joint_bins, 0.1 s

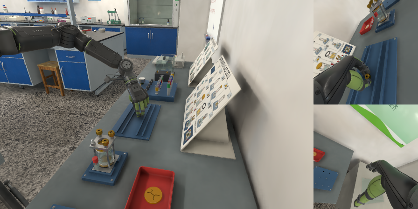R joints 116 37 -76 94 82 -98 56, 502 -148 423, 0 0 -100, 100 0 0, 96, tips 15 -12 123, 21 106 124, 4 106 125, -13 107 122, -28 104 102. L joints 87 91 -116 77 146 -39 -86, 396 563 24, 13 3 -99, -81 57 -9, 12, tips 15 -32 124, 24 -59 126, 6 -60 125, -10 -40 66, -22 -39 59. Torso joints 449. Base. Camera 787 -55 467, -38 79 -48, 90 44 1

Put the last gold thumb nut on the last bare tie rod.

128 128 128 128 128 128 128 255 128 128 128 128 128 128 128 128 128 128 128 128 128 128 128 128 128 128 128 128 128 128 0 129 126 127 128 129 128 128 129 127 128 128 128 128 128 128 128 128 128 128
